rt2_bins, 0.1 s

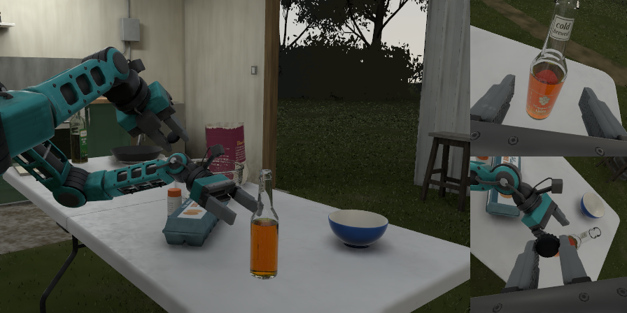R 488 179 303, 38 66 -64, 85 2 53, 29. L 619 266 131, 79 -50 -35, -52 -85 3, 87. Camera 713 -702 434, -12 98 -18, 99 12 1

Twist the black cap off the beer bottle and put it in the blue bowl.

0 131 133 122 130 126 130 255 114 134 138 124 137 128 19
